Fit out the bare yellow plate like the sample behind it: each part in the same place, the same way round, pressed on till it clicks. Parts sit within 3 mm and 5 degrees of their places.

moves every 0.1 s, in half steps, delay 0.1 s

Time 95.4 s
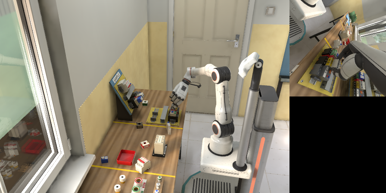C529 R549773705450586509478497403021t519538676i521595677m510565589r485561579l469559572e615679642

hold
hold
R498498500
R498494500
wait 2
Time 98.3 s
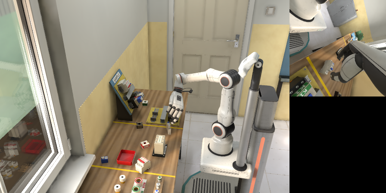C529 R541772658458590495512500401045t521521676i521612678m509562606r486557594l470555585e623676620

hold
R500500502500500498500
hold
R500500500
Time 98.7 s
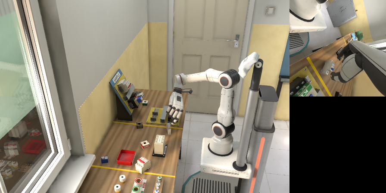C529 R541772658458591495512500401045t521521676i521612678m509562606r486557594l470555585e622676621

R502500498t501504500i500497500
R500510498t501506500i500495500
R496522499500498502500i500495500
R491532498t500504500i500495500
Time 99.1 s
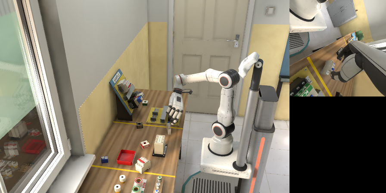C529 R540774658458591495513500401039t521525676i521608678m509562605r486557594l470555585e622676621

R487536497t500504500i500495500
R487530497i500495500
R491522498500500500500t500504500i500495500
R496512499t500504501i500495500
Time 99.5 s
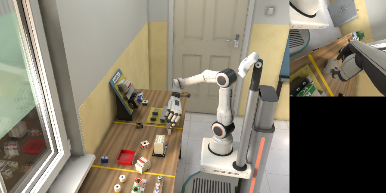C529 R538781657458591494513500401032t521529676i522603678m509562605r486557594l470555585e619676625

R498504500i500495500
Rt501504500i499500500
Rt501506500
Rt501506499i501493499m500500499
